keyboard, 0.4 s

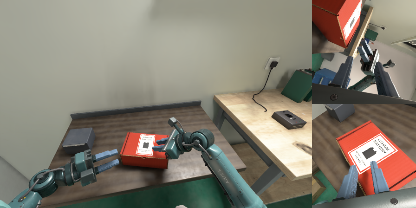R 6 473 352, -68 63 36, 46 -1 89, 25. L -155 453 283, 87 12 48, 2 -98 20, 40. Base. Head 10 36. Camera 616, 0 59 81, 100 0 0

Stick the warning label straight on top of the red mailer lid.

R> d65 r19 s6 z25
